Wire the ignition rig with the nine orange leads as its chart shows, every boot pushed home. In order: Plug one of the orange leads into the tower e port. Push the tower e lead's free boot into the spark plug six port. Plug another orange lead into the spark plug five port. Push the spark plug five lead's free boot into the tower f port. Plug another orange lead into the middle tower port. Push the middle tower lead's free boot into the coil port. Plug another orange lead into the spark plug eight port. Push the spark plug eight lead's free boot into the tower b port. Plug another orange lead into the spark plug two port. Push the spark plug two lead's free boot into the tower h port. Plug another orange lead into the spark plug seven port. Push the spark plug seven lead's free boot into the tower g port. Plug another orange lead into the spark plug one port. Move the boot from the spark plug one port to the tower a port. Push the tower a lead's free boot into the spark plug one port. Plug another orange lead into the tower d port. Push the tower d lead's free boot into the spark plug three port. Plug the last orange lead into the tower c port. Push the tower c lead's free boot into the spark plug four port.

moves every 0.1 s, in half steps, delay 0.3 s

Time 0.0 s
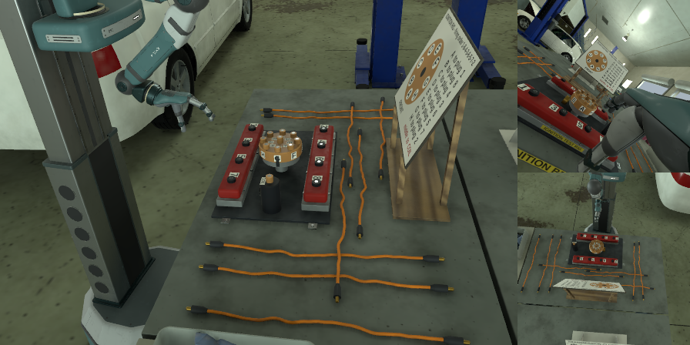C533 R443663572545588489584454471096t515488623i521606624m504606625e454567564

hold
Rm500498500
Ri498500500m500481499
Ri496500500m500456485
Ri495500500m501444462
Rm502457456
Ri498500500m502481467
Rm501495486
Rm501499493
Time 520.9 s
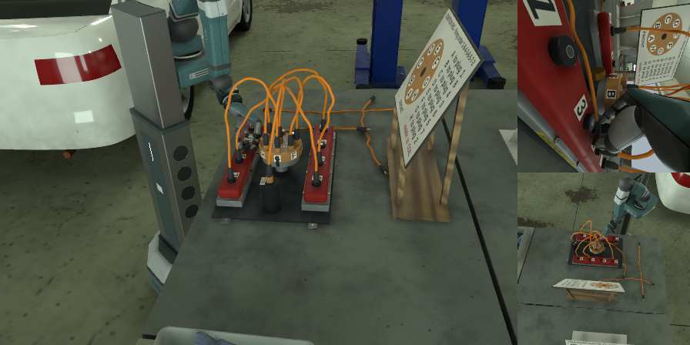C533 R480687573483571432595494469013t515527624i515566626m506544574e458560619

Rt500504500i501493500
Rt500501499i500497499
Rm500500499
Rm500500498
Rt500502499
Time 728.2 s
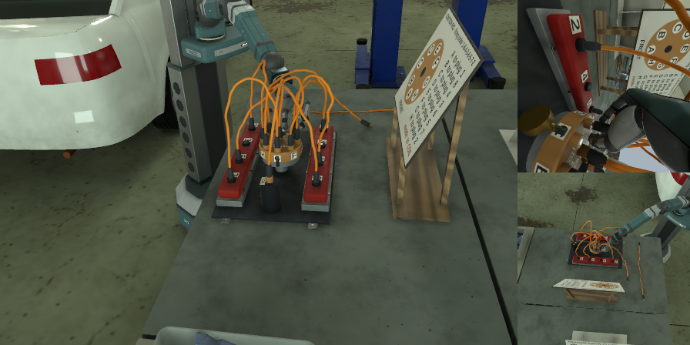C533 R517672571471561426593501465014t515526625i515568625m506543574e472610696

Rt500506500i500495500
Rt500506500i500499500
Rt500505500
Rt500506500
Rt500502499i500497499
Rt501511496i502486496m500500499
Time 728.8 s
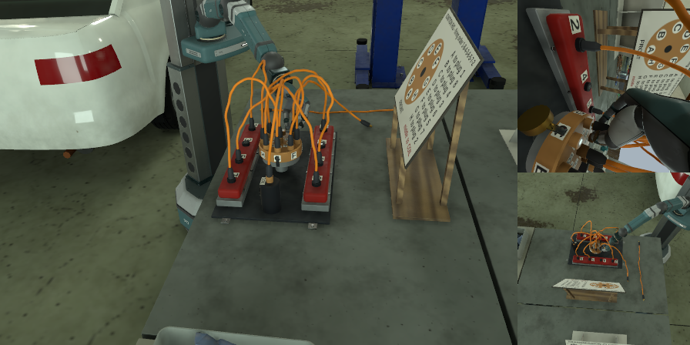C533 R517672571471561426593501464005t515534625i515565626m506543574e472609696

Rt502520491i504477491m500500497
Rt503528487i505471487
Rt503527488i505472488m500500497
Rm500500497
Rm500500497
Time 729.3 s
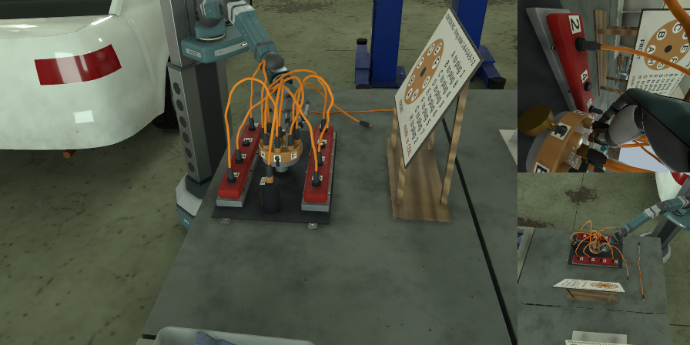C533 R517672571471561426593501464001t516537624i516563625m506543573e472610696

Rm500500497
hold
R499500501m500500497
R499502501
hold
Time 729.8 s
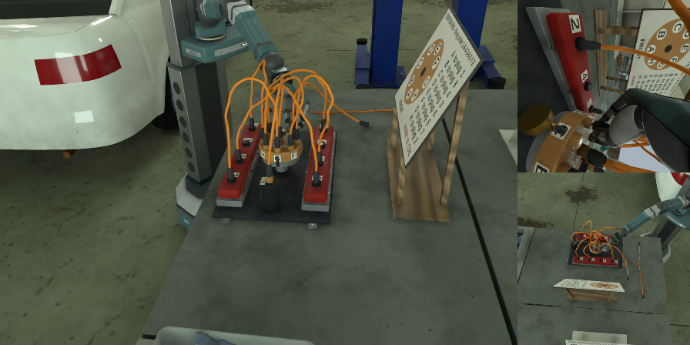C533 R517672571471561426593501464001t515537624i515562625m506544568e472610696

Rm500500497
hold
hold
Rm500501499
hold
hold
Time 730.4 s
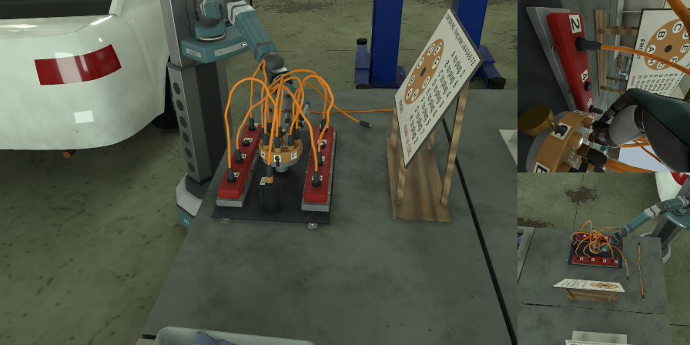C533 R517672571471561426593500464001t515537624i515562625m506544563e472610696

R499502501
R496504502
R496506502
R496508502
R496510502
R496514502
R495516503
R495520503
R495522503
R495524503
